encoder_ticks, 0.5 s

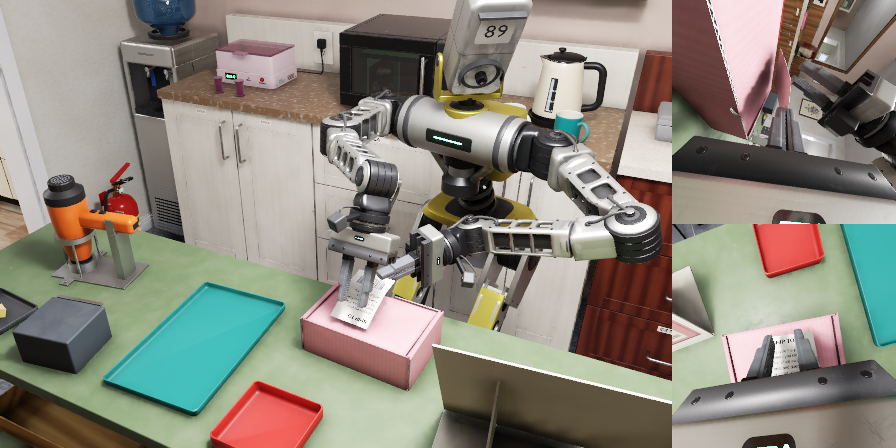R joints 98 -13 -87 43 -103 79 46, 593 109 139, 42 8 -91, 19 -98 0, 28. L joints 87 53 -110 133 -18 -61 18, 490 101 125, 93 -36 -12, 14 2 99, 1. Torso joints 316. Base. Camera 1250 639 770, -66 -57 -50, -65 76 -2
3167,1897,1060,2533,873,2949,2571,28,3036,2649,792,3561,1843,1356,2248,1,316,0,0,2048

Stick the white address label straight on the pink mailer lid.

3134,1910,1040,2566,855,2923,2597,28,2979,2624,786,3536,1786,1316,2269,5,316,0,0,2048
